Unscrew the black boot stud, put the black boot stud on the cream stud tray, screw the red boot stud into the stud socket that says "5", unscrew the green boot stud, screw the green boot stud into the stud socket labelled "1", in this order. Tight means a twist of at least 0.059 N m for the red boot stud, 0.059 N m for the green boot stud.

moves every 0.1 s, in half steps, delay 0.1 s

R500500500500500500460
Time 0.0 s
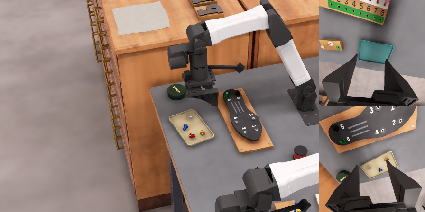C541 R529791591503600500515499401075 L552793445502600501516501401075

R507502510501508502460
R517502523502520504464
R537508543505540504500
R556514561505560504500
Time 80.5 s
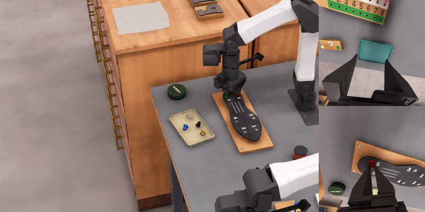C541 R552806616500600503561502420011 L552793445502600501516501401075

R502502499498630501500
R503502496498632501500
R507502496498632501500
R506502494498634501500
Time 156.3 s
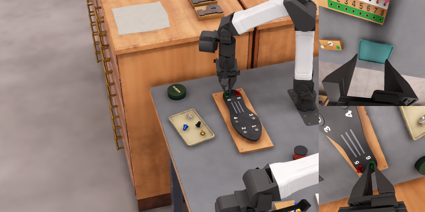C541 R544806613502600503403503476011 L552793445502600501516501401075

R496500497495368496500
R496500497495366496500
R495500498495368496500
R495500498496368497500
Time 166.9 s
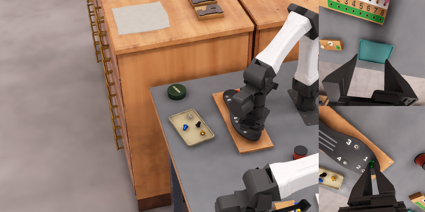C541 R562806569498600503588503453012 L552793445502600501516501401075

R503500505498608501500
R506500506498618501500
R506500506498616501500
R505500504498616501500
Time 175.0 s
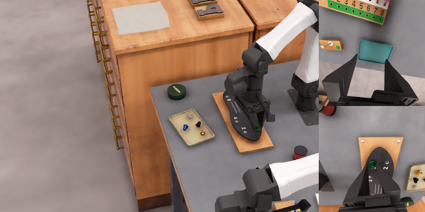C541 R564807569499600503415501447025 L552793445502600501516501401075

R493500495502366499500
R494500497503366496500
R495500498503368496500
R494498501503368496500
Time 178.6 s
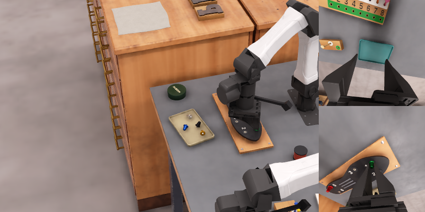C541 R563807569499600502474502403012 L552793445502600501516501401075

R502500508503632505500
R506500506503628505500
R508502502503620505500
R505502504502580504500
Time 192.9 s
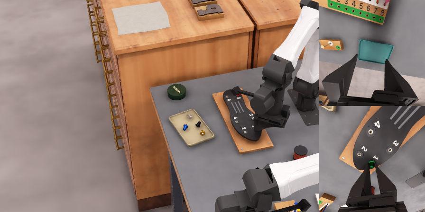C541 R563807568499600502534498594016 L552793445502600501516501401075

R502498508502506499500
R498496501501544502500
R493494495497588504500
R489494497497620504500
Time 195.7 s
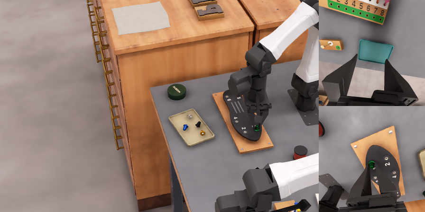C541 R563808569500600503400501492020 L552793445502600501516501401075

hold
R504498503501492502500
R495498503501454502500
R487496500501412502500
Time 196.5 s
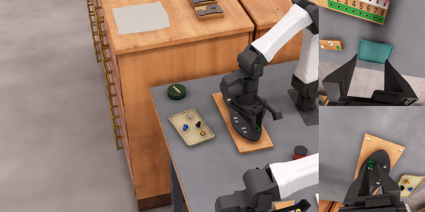C541 R563807569499600503445502416025 L552793445502600501516501401075

R496500497504366498500
R497500499503366496500
R496498500503368496500
R496498500503368496500
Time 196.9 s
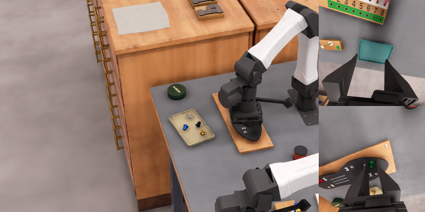C541 R563807569499600503519503402025 L552793445502600501516501401075

R497496499503368496500
R500496500504370498500
R499498498504368498500
R499498498502368499500
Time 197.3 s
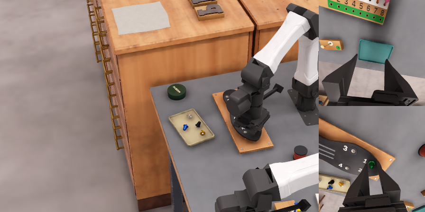C541 R563807568498600503592503460025 L552793445502600501516501401075

R500498500502368499500
R500496500502368499500
R502498499504368498500
R501498502504370495500
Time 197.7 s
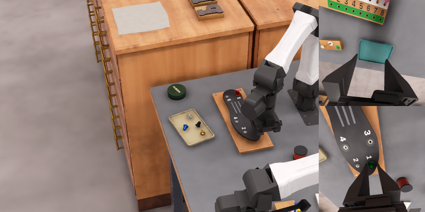C541 R563807568498600503594501534025 L552793445502600501516501401075

R501498506504370495500
R500500509504378495475
R504500507504420498500
R502500508502464499500
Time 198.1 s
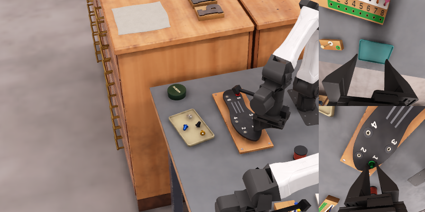C541 R562807568498600503536498593012 L552793445502600501516501401075

hold
R502500508502506499500
R497498499499546503500
R492496493498590505500
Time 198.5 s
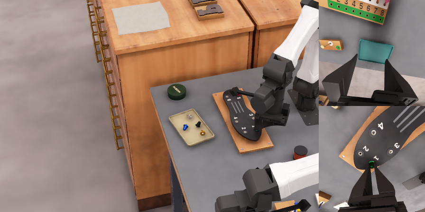C541 R563807568498600502536498593011 L552793445502600501516501401075

R489496497498622505500
R488498502497630506500
R489498501497632506500
R489498501498634505500
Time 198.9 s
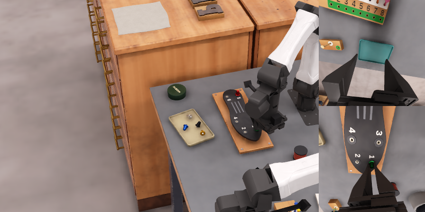C541 R562807569499600502594501533011 L552793445502600501516501401075

R492498502500634504500
R493498504500634504500
R493498504499634507500
R493500504499634507500
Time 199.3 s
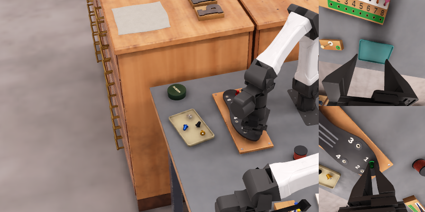C541 R562807569499600503586502449011 L552793445502600501516501401075

R497500506499632507500
R499500507498632505500
R499500507498634505500
R498500505499632507500
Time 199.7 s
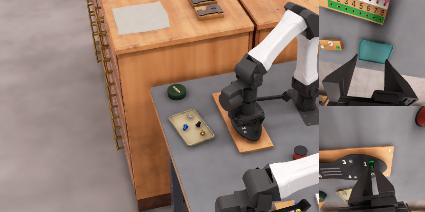C541 R563807569500600502516502401011 L552793445502600501516501401075

R498500505501630506500
R498500505501632506500
R501500506501632506500
R506500506503634505500
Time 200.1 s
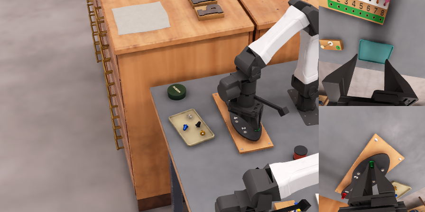C541 R563807569500600503445502417011 L552793445502600501516501401075

R506500503503630505500
R507502501502618504500
R506502503502582504500
hold
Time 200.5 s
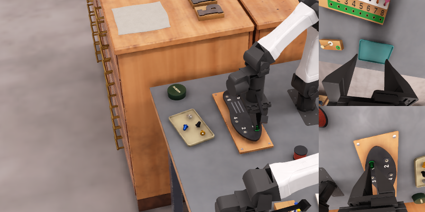C541 R563807569499600503401500487012 L552793445502600501516501401075

R507502505502510499500
hold
hold
R507502505502500499513
hold
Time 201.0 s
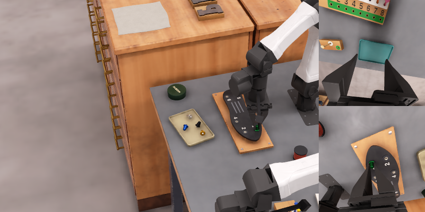C541 R563807569499600503400499492020 L552793445502600501516501401075

hold
hold
R505500504502494499500
R496500502500456500500
R490498499499410498500
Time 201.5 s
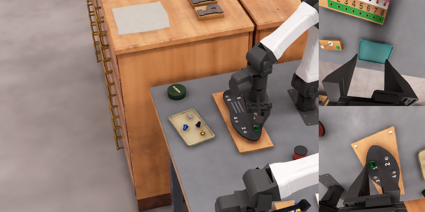C541 R563807569499600503400500491024 L552793445502600501516501401075

R487498493499380498500
R491498491497370499500
R494500494499366498500
R496500493499366498500
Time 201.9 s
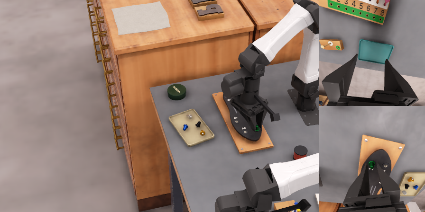C541 R563807569499600502437501423024 L552793445502600501516501401075

R496500493501366497500
R498498496501370497500
R498498496501368497500
R498500496501366497500
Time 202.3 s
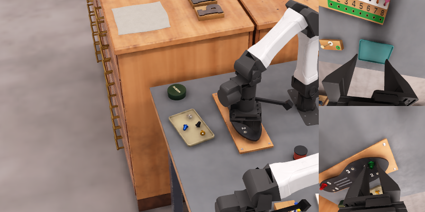C541 R563807569499600502507502400024 L552793445502600501516501401075

R499500498503368496500
R503500501501370497500
R499498498502370499500
R499498498502368499500
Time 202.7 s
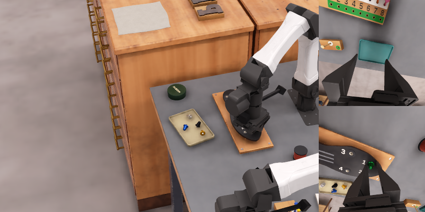C541 R563807568499600502581502441024 L552793445502600501516501401075

R499496498502366499500
R500496500500368500500
R503498501501370497500
R506500503503368496500
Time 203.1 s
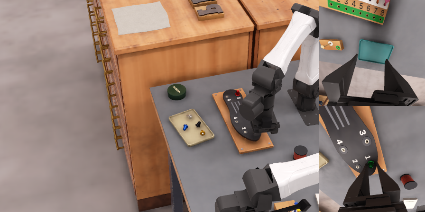C541 R563807568499600502594500534024 L552793445502600501516501401075

R505500504503370496500
R502500508503380496475
R504500507501418497500
hold
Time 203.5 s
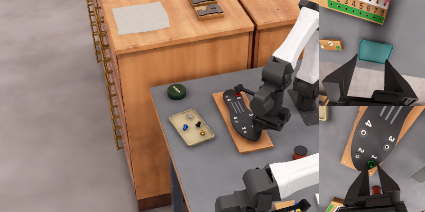C541 R563807568499600502547498588018 L552793445502600501516501401075

R505500509502490499500
R504500507502506499500
R500498500500544500500
R494496494499590503500
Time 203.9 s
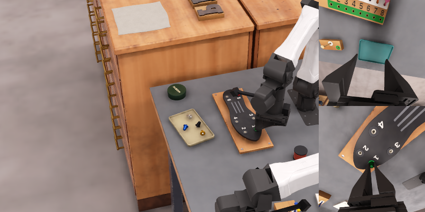C541 R563807568499600501535499593012 L552793445502600501516501401075

R491496496499622503500
R488498500497632504500
R491498500497632504500
R492496502499632503500
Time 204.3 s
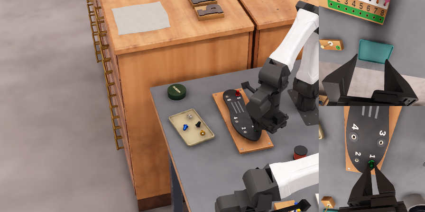C541 R562807568499600502591500542012 L552793445502600501516501401075

R495496503500634504500
R496498505502634504500
R497498504502632504500
R497498504501632502500
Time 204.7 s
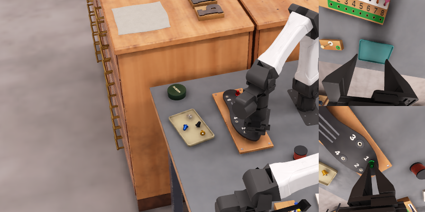C541 R562807569499600502595501468012 L552793445502600501516501401075

R500498504499632503500
R503496505500632504500
R503498505500632504500
R502498504498630505500
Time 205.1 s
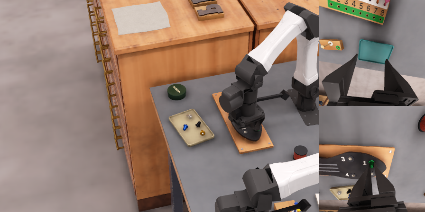C541 R562807569500600502538502407012 L552793445502600501516501401075

R504498503497620504500
R504498503497608504500
R504498503499602503500
R504498503499602503500
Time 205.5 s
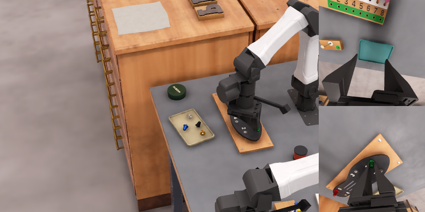C541 R563807569499600502462502408012 L552793445502600501516501401075

R504498503500604500500
R506498503500606500500
R509498500500604500500
R510500497501596502500
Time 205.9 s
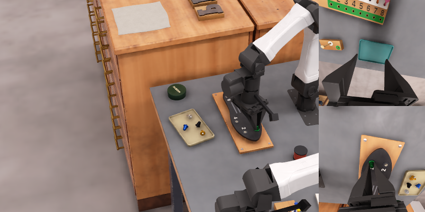C541 R563807569500600503414501449012 L552793445502600501516501401075

R509502500500564500500
R509504500
R509504500501510497500
R510504501501506497500
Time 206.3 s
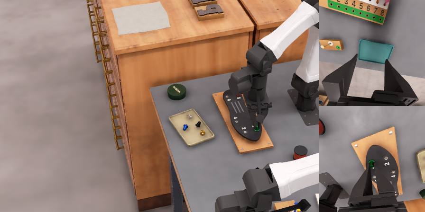C541 R563807569499600503401499489011 L552793445502600501516501401075

hold
R509504500501504497514
hold
hold
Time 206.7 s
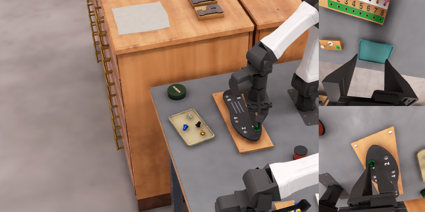C541 R563807569499600503400499490024 L552793445502600501516501401075

hold
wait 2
R508500502501504497515
R501484502499504498500
R494462501496504502500
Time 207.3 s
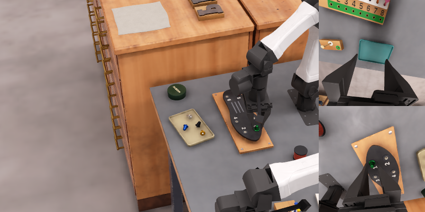C541 R564807569500600503400500492040 L552793445502600501516501401075

R488424500
R487396500
R493390499496502505500
R499400498
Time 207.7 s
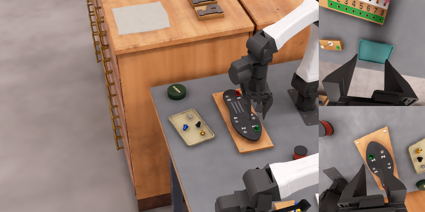C541 R562794569499600502400499493040 L552793445502600501516501401075

R504426498
R502448499
R500470500497500499500
hold
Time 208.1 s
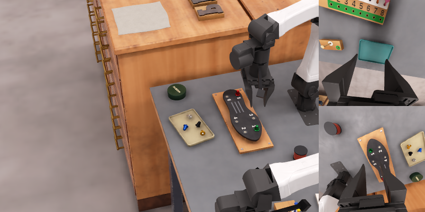C541 R562782569498600502400498493040 L552793445502600501516501401075

hold
R499496498500500500500
hold
hold
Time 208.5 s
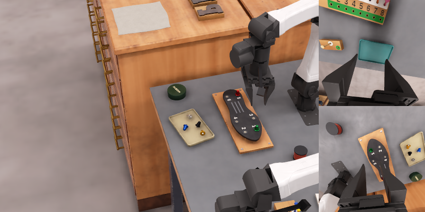C541 R563781569498600502400498493040 L552793445502600501516501401075

hold
hold
hold
hold
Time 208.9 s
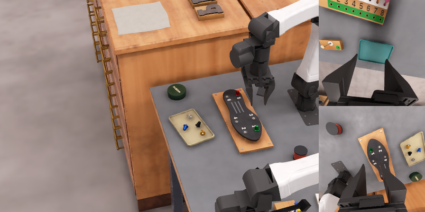C541 R563781569498600501400498493040 L552793445502600501516501401075

hold
hold
hold
hold
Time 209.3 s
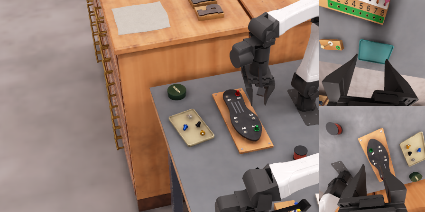C541 R563781569498600501400498493040 L552793445502600501516501401075

done
